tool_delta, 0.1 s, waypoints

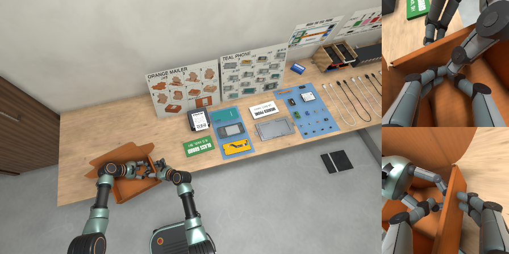R -248 1031 198, -77 56 32, 61 47 64, 41, tips 0 -28 146, 12 29 146, -12 33 147. L -275 1060 197, 61 77 17, 5 19 -98, 2, tips 0 12 145, 12 -2 142, -12 -11 147. Base. Camera 1094, -3 92 39, 100 3 0

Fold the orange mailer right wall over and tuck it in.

R496492508504500502485t500501499i500494500m500483498 L515496507500501500512t500500501i500476509m500500500 B500500500
